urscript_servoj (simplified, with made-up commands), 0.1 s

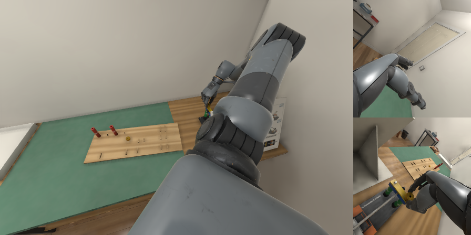R joints 26 117 -97 72 -1 76 33, 239 -646 985, -2 -2 -100, 38 92 -3, 10, tips 16 28 123, 25 63 125, 6 45 63, -14 43 56. L joints -46 80 68 137 -122 34 -40, 485 277 1347, 75 -67 -2, -66 -74 11, 96, tips 17 13 122, 29 -106 123, 6 -107 125, -18 -107 121. Torso joints 725. Base. Head -57 48. Camera 93 -66 1478, 37 -56 -74, -83 -55 0
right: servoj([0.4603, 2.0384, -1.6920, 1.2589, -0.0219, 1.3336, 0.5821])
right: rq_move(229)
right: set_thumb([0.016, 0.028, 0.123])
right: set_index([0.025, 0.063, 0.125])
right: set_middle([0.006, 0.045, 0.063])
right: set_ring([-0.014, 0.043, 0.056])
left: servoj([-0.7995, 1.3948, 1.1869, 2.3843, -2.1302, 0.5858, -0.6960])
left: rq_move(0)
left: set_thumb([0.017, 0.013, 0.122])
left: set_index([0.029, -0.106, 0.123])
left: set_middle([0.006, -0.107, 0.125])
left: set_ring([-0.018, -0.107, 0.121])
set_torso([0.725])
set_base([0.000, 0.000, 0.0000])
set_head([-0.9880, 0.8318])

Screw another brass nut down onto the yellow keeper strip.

right: servoj([0.4548, 2.0546, -1.7046, 1.2873, 0.0261, 1.2963, 0.6180])
right: rq_move(255)
right: set_thumb([0.018, 0.041, 0.120])
right: set_index([0.024, 0.050, 0.121])
right: set_ring([-0.013, 0.043, 0.056])
set_base([0.000, 0.000, 0.0002])
set_head([-0.9859, 0.8314])
